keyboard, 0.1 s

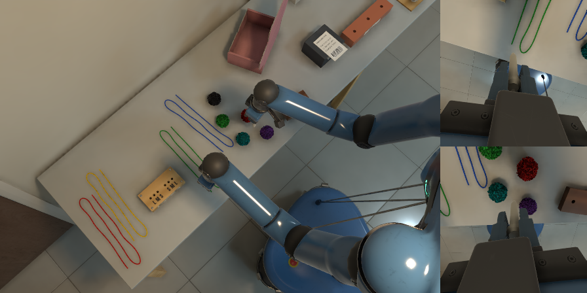R 119 1387 547, -7 100 5, 61 0 79, 19. L -30 1381 322, -7 100 5, 62 0 79, 19. Base. Camera 2366, 0 95 30, 100 0 0

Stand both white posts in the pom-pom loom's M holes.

R> x19 L> x19 B 9 31 -0.7
